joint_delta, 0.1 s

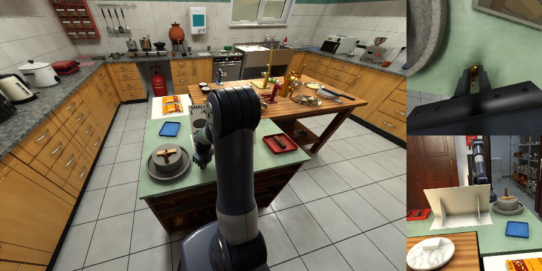R joints 4 32 104 0 44 151, 443 -30 18, 1 0 -100, 42 -91 1, 18. Torso joints 424. Base. Head -20 42. Camera 20 125 656, 70 -25 -67, -34 -94 0

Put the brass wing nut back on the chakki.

R498470489500542451483 B500500500
